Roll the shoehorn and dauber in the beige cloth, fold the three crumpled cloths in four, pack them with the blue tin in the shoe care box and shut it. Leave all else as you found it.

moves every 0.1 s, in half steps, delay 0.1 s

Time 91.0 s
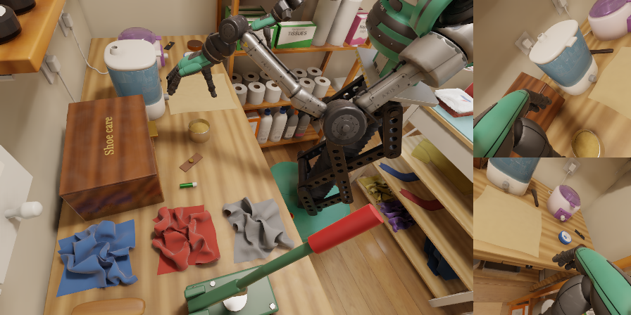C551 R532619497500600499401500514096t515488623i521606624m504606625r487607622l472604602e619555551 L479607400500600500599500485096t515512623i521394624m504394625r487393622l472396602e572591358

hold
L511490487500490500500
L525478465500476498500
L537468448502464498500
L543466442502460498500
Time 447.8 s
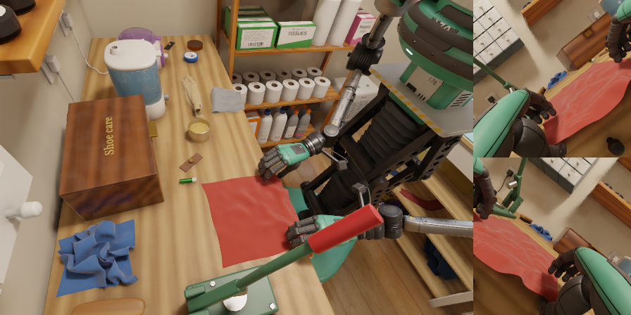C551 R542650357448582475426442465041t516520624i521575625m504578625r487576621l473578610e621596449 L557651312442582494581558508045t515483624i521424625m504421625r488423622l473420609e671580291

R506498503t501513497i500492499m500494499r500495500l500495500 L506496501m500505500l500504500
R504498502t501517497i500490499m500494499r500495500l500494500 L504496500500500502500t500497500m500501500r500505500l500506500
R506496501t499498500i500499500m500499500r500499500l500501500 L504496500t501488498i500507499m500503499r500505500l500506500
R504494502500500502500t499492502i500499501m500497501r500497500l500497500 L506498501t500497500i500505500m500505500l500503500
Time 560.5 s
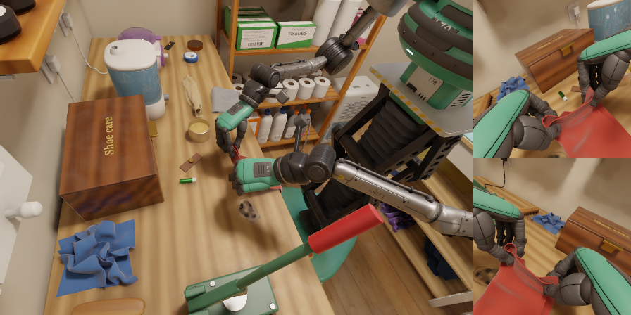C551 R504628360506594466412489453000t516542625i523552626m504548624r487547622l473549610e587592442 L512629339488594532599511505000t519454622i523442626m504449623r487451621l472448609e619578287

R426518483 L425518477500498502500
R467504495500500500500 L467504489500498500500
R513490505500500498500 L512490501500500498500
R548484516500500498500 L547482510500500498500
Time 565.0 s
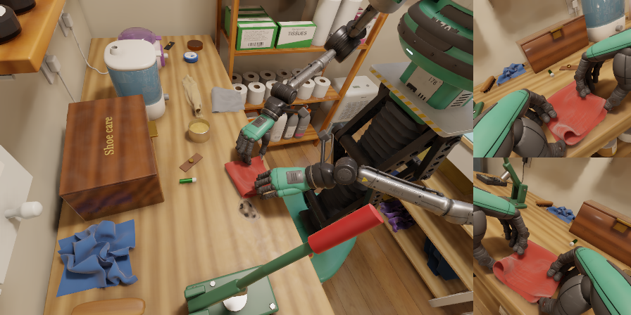C551 R529645371504594465418483446030t515524624i521569626m504570626r487569622l473570609e603591463 L539646348480594529598517514036t515479624i521428625m504428625r487427621l472425610e645588294

R528502517t500491500i500509499m500508499r500509500l500510500 L533500505501500494500t500505500i500495500m500495500r500495500l500495500
R528496517502500496500i500507500m500507500 L533496505
R517476514 L522476500502500498500
R505456510502498498500t500499500i500501500m500501500l500501500 L508456497500502498500t500502500i500498500m500498500r500498500l500498500
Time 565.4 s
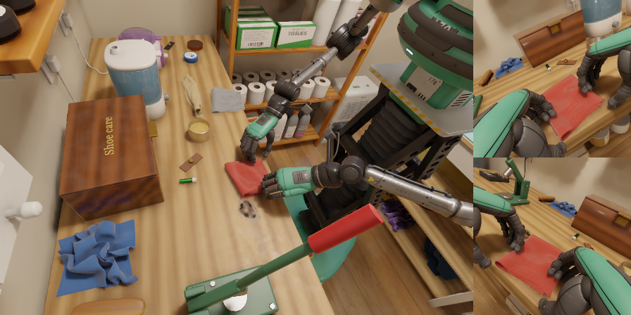C551 R534645374507594466417487446044t515517624i521577625m504576625r487577622l473579609e606590467 L545646349483594530598513514045t515483624i521423625m504423625r487422621l472420610e649587292

R491450507508494501500t500497500i500502500m500503500r500503500l500502500 L495448492493510495500t500502500i500498500m500498500
R483454508514488503500t500498500m500502500 L487454487487518493500t500502500
R479458510517486506500i500502500m500502500 L482458482483522494500
R479458512517484506500 L484460483482522496500
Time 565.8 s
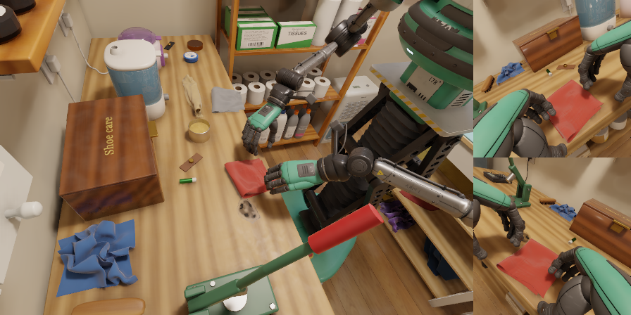C551 R532636376508596472420489441049t515515624i521578625m504579625r487580622l473581609e601588469 L545637347488596526599510506049t515485624i521421625m504421625r487421621l472419610e643582286

R483460512517484508500 L484458483482522496500
R483462510517484506500 L487460485484522496500
R491474507511490505500 L491474489490514497500
R494488503 L498490496496506498500
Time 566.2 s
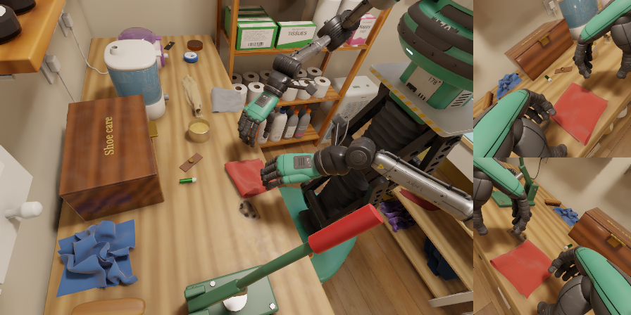C551 R529628379505599484427493432049t515515624i521579625m504579625r487580622l473581609e594586471 L542629343494599515599507490049t515485624i521421625m504421625r487421621l472419610e637578281

hold
hold
hold
R493522465508504501500t500497500i500503500m500503500r500503500l500503500 L496494482498496502500t500495500i500505500m500505500r500504500l500503500
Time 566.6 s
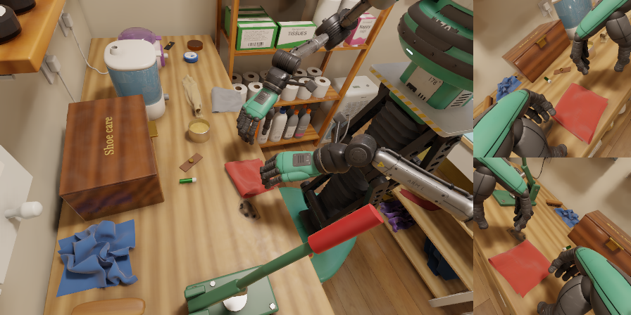C551 R528628379504599485428493431050t515515624i521579625m504579625r487580622l473581609e594586471 L542628343495599514599507489049t515485624i521421625m504421625r487421621l472419610e636578281

R487544429515508505500 L493490467495492507500t500492500i500504500m500502500l500505500
R485554403519510506500 L490488455495490509500t500498500i500501500r500502500l500500499
R485554405517510506500l500501500 L492488455495490509500t500497500i500502500m500501500r500502500l500502500
R487554427511510505500 L492488455495490507500t501489498i500507499m500505499l500501500e510484483
